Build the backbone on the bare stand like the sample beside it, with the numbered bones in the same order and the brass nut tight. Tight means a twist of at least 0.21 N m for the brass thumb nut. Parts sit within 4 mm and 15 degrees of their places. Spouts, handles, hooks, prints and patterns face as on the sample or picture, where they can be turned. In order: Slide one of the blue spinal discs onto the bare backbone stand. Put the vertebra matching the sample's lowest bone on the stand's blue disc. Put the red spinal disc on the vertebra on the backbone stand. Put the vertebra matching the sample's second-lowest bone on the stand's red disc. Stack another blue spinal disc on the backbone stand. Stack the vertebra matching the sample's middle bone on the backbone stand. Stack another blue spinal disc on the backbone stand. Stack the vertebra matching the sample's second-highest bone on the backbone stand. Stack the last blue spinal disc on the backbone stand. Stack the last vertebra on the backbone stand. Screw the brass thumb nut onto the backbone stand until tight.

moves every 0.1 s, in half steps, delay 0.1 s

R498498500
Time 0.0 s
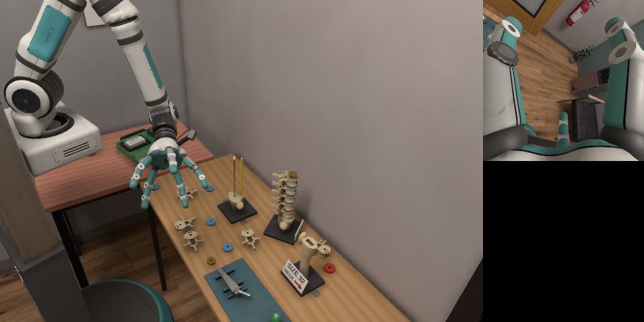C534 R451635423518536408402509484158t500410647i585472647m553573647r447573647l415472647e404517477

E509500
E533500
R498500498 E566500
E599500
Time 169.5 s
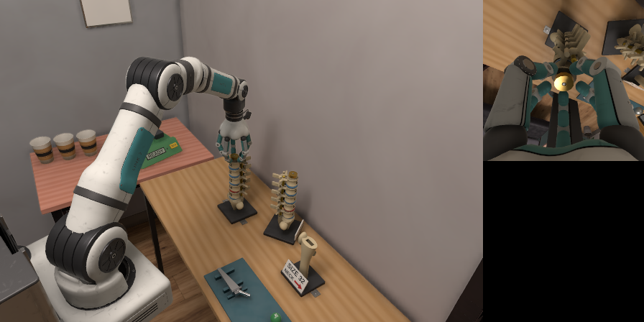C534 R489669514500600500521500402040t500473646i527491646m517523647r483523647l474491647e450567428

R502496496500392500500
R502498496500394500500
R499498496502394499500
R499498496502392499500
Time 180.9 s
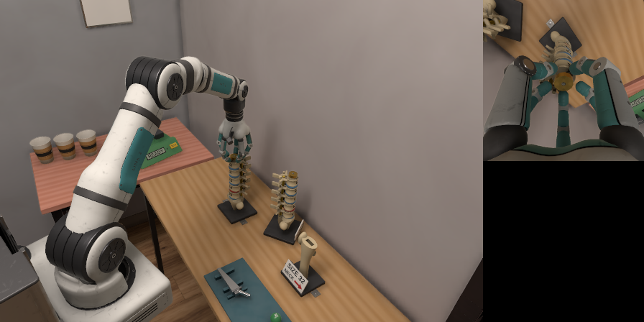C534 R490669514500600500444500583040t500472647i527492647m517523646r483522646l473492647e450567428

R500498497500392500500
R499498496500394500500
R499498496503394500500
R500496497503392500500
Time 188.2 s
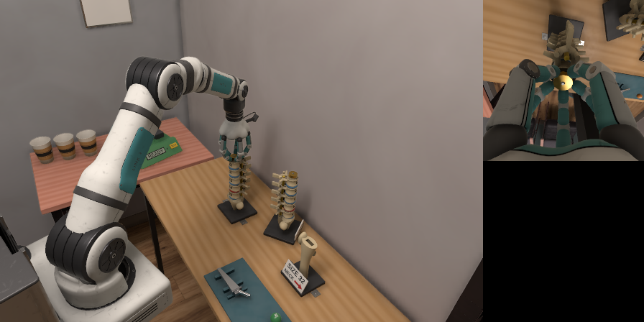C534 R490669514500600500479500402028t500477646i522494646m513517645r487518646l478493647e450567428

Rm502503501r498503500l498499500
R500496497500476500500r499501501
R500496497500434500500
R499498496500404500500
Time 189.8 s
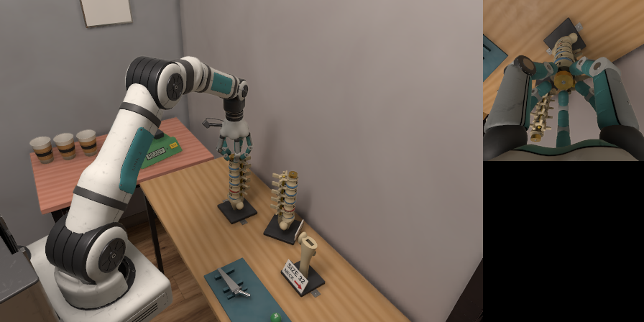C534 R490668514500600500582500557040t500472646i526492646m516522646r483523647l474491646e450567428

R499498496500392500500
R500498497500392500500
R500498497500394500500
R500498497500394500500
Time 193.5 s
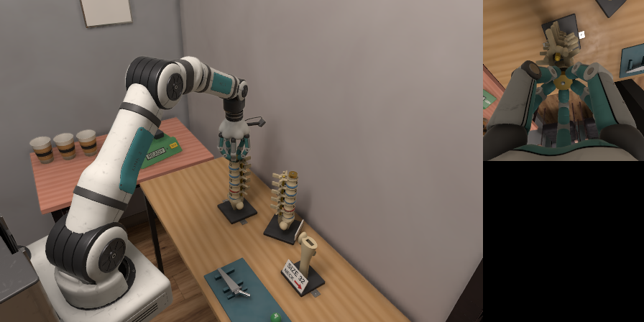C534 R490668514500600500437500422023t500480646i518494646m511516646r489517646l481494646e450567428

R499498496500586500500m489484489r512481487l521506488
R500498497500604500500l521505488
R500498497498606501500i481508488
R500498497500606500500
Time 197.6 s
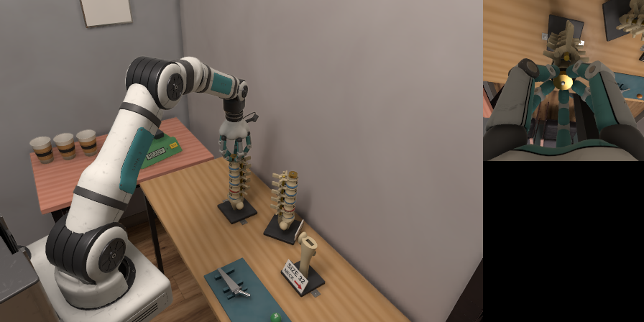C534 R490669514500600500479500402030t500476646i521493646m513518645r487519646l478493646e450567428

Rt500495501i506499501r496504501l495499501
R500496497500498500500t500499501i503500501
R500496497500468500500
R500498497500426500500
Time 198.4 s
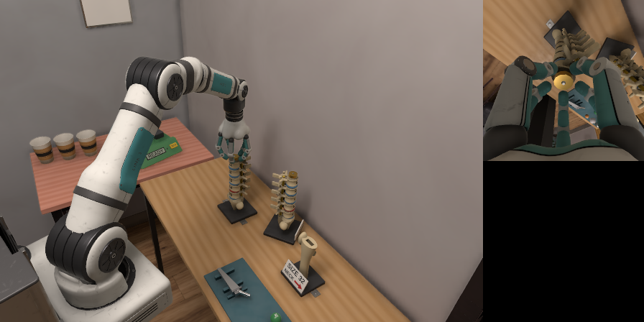C534 R490669514499600500551500414039t500472647i527492647m516522647r483523647l473492647e450567428

R500498497502392499500
R499496496500392500500
R500496497500394500500
R500498497500394500500
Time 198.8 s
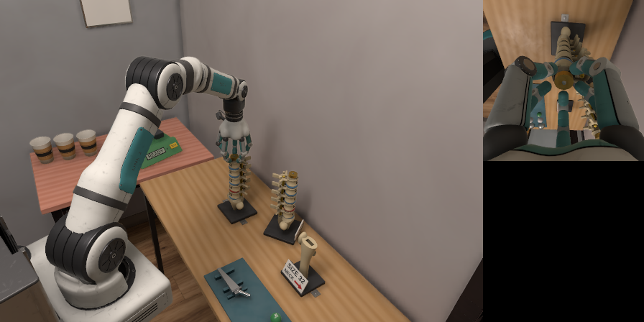C534 R490669514500600500597500476039t500473647i527492647m516522647r483523647l473492647e450567428

R500498497501392502500
R500498497501392502500
R500498497502394499500
R500498497502394499500
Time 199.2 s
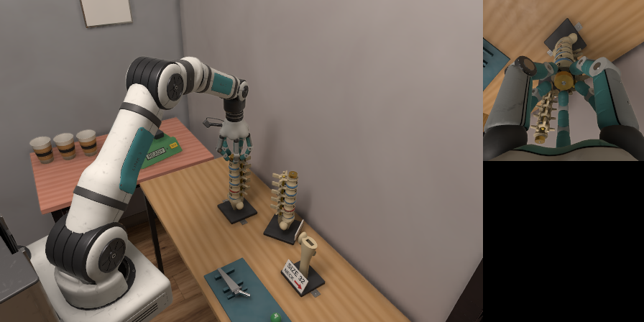C534 R490669514499600500585500553039t500473647i527492647m516522647r483523647l473492647e450567428

R500496497500392500500
R500496497500392500500
R500498497500394500500
R499498496502394499500
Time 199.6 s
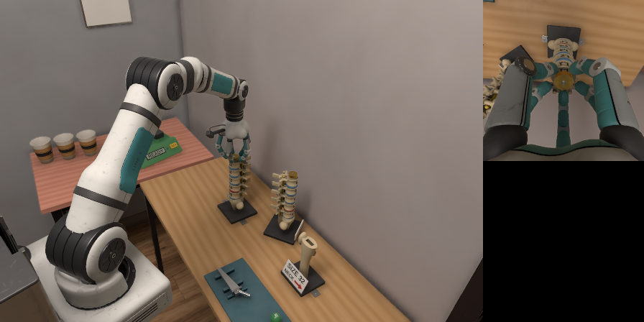C534 R490669514499600500522500598039t500473647i527492647m516522647r483523647l473492647e450567428

R499498496502392499500
R500498497500392500500
R500496497500394500500
R500498497500394500500
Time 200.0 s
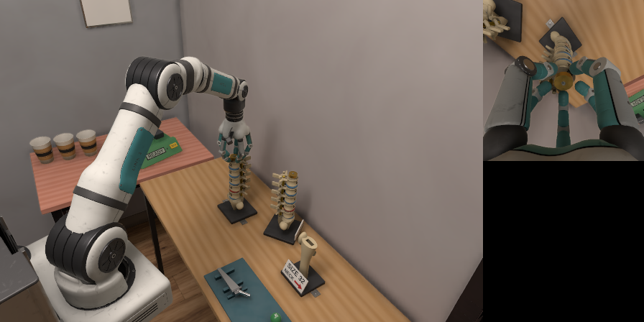C534 R490669514499600500446500584039t500473647i527492647m516522647r483523647l473492647e450567428

R499498496500394500500
R500498497500392500500
R500498497502392499500
R500498497503394500500
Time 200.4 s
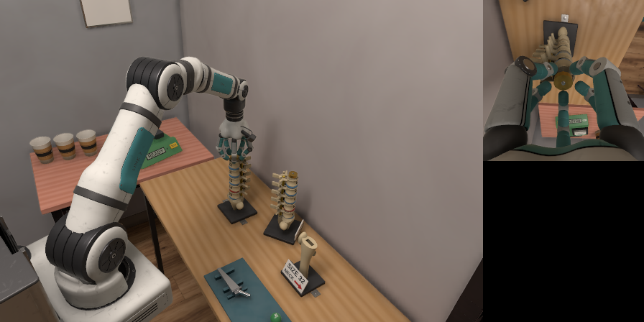C534 R490669514499600500402500520039t500473647i527492647m516522647r483523647l473492647e450567428

R499496496500394500500
R500496497500392500500
R500498497500392500500
R500498497502410499500
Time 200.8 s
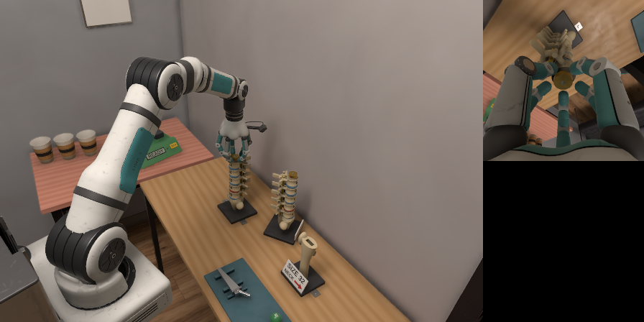C534 R490668514499600500417499444039t500473647i527492647m516522647r483523647l473492647e450567428

R499498496502450499500
hold
hold
hold
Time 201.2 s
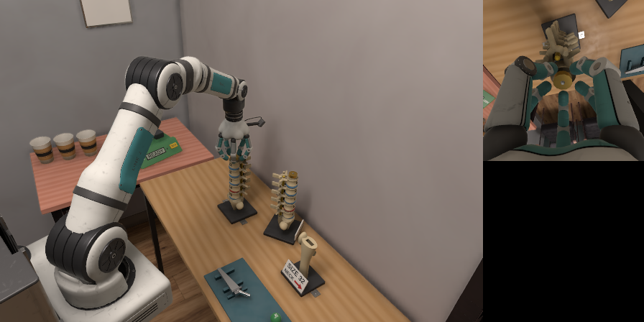C534 R489669514500600500439500421039t500473647i527492647m516522647r483523647l473492647e450567428

Rt500503500i497501500m498497500r502497500l504501500
Rt500505500i495501500m497496500r503496500l506502500
Rt500505500i495501500m497496500r503496500
Rt500505500i494502500m497495500r504495500l506502500
Rt500505500i495502500m497495500r504495500l506502500
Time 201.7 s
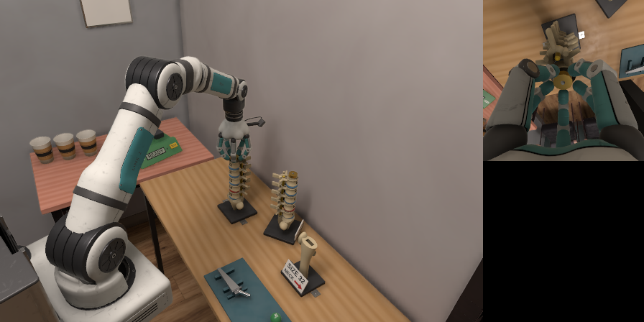C534 R489669514500600500439500421030t500477647i523493647m513518647r486519647l478493647e450567428

Rt500501500i494502500m497495500r504495500l501500499
Ri497501499m499499499r504495499
Rt500508496i489503494m493491494r506491494l513504493
Rt500517491i479507487m487482487r513483487l525508487
Rt500520489i476508484m485480484r515480484l528509484
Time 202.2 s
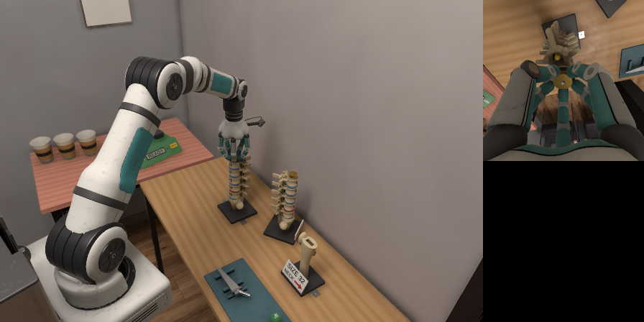C534 R489669514500600500439500421024t500478647i519494647m512516647r488515648l479493647e450567428

R500496497501516502500t500518490r514481485l526508484
R500496497500556500500
R500496497500592500500i477506485m484481485
R500496497500604500500t500519489i474507483m483479483r515479483l528508482
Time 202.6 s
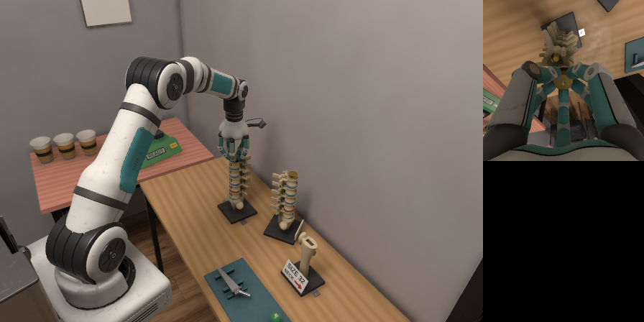C534 R489669514500600500425500433022t500480646i518495646m512515646r489515646l481494647e450567428

R502496496500606500500t500522487i471508480m481476480r517476480l531509479
R502496496498606501500t500524485i468509477m479474477r519474477l534509476
R502496496498608501500
R502496496500608500500r519473476
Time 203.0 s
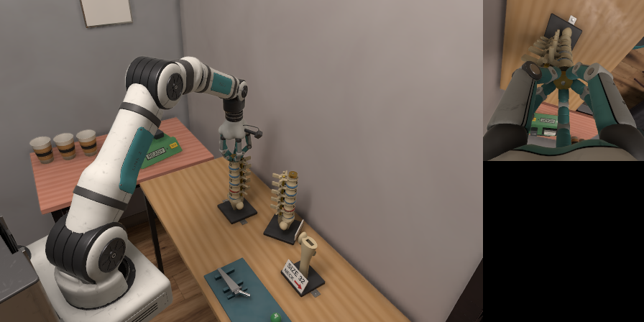C534 R489669514500600500400500505022t500481646i518495646m512515646r489515646l481494647e450567428

R501496494500606500500
R501496494500606500500
R501496494498606501500
R499496496498606501500
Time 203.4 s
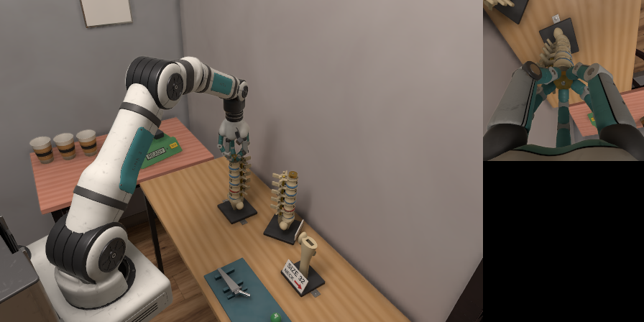C534 R490669514500600501433499575022t500481646i518495646m512515646r489515646l481494647e450567428

R501496494500608500500
R501496494500608500500i468507477m478475476l533510476
R501496494500606500500
R501496494498606501500
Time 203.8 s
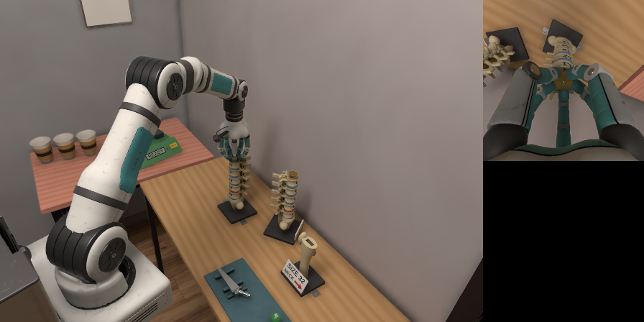C534 R490669514500600501506499600022t500481646i518495646m512515646r489515646l481494647e450567428

R499496496500606500500
R499496496501606502500
R501496494501606502500
R501496494498596501500
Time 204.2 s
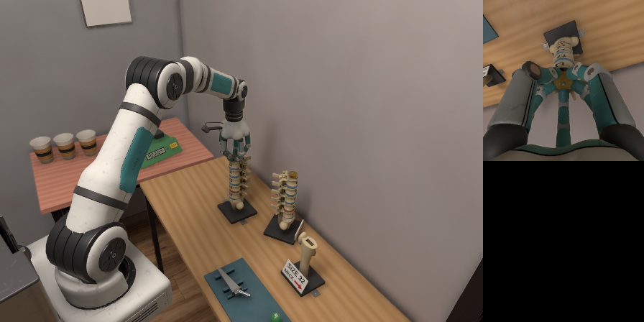C534 R490669514500600501575500566022t500481646i518495646m512515646r489515646l481494647e450567428

R499496496500576500500
R499496496500560500500
R499496496500552500500
R499496496500542500500
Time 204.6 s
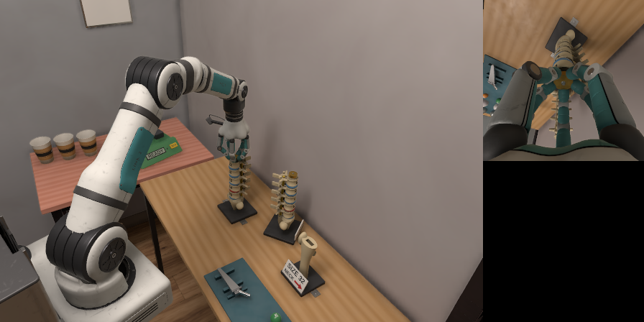C534 R490669514500600500599500513022t500481646i518495646m512515646r490515646l481494647e450567428

hold
R499496496501506502500
hold
hold
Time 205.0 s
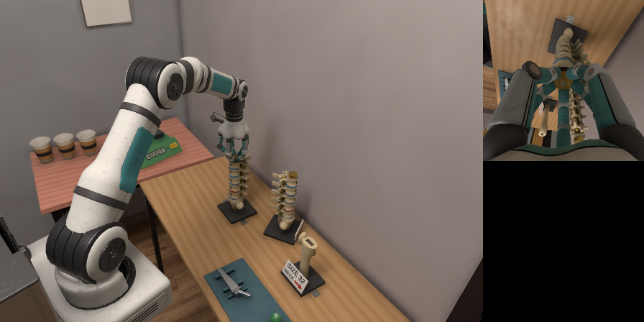C534 R490669514500600500600500493022t500481646i518495646m512515646r489515646l481494647e450567428

R499496496500530500500i468506476m477475476r518473476
R499496496500562500500
R499496496500576500500
R499496496500572500500
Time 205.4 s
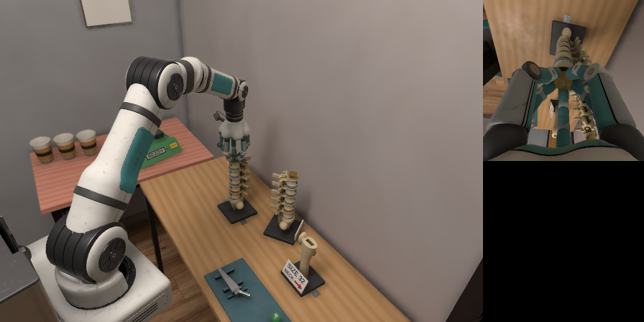C534 R490669514500600500596500471022t500481646i518495646m512515646r489515646l481494647e450567428

R499496496500546500500
hold
hold
hold
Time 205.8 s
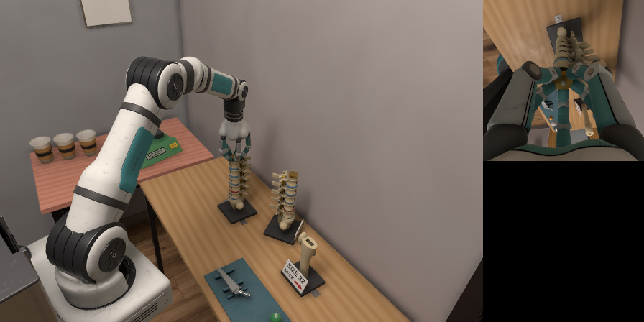C534 R490669514500600500580500440021t500481646i518495646m512515646r489515646l481494647e450567428

R499496496500532500500
R499496496500564500500
R499496496500576500500
R499496496500570500500i468506477m477476477l533509477
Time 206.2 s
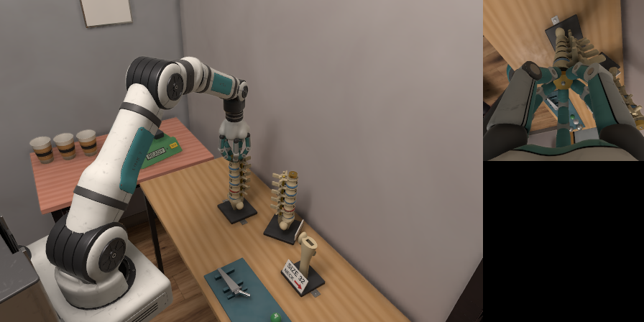C534 R490669514500600500564500423021t500481646i518495646m512515646r489515646l481494647e450567428

R499496496500544500500
R500496497500518500500m473478476l533507477
Ri468510477r514471477l533505478
hold
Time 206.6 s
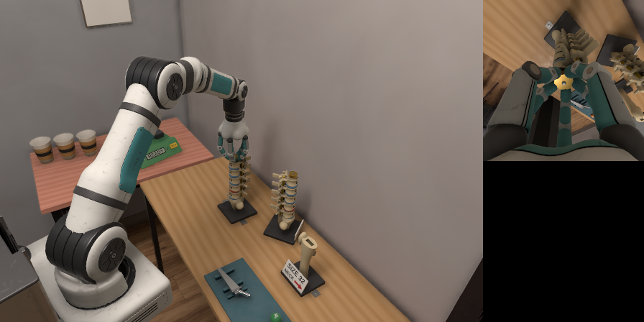C534 R489669514500600500536500407022t500481646i518492646m515513646r493517646l482496646e450567428

R502496496500504500500i469511477m470480476r513470477l533503478
R502496496500518500500
R502496496500532500500t501524485i469512477r512470477l533503477
R500496497500540500500
R500496497500538500500t501524484i471515477m470480476r511469477l533502477
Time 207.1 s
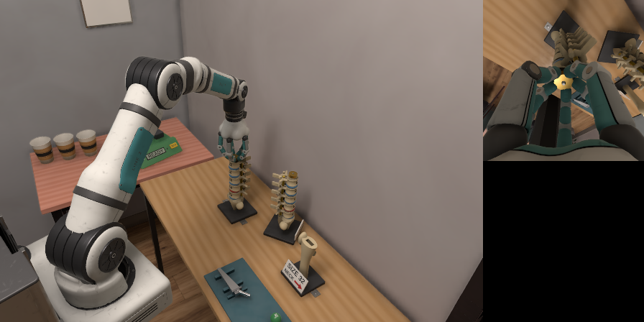C534 R490669514500600500525500403022t500480646i517490646m514513646r493517646l482496647e450567428

R499496496500524500500t501524484i472517477m477478477r509468477l534500477
R499496496500510500500t501524485i474519478r508467477l535498477
Rt501524485i475521478m478478478r507467477l535497477
hold
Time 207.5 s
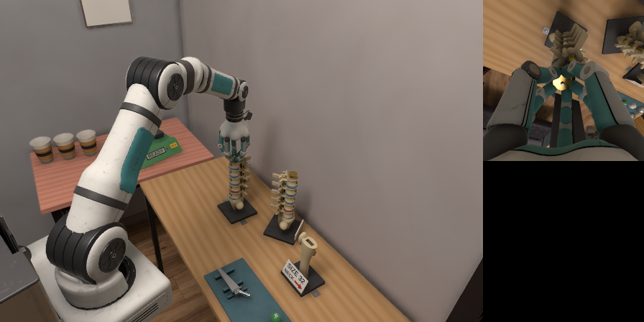C534 R490669514500600500508500400021t500480646i514488645m509515646r494517645l481498647e450567428

R499494498500504500500t501524485i475522478r505466477l536496477
R499494498500516500500t501524485i475523478r505465477
R497496497500528500500t501524484i476524477m478478478r504465476l536495476
R497496497500534500500
R499494498500534500500t501524485i477527477r502463476l536494476
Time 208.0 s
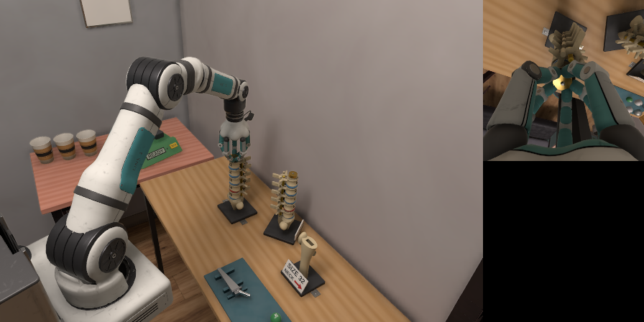C534 R490669514499600500499500400021t500481646i514488645m510514646r495517645l481497647e450567428

R499494498500524500500
Rt501524485i479530478r499462476l537492476
Rt501524484i479531477r499462476l537491475
Rt501524485m475480478l537490475
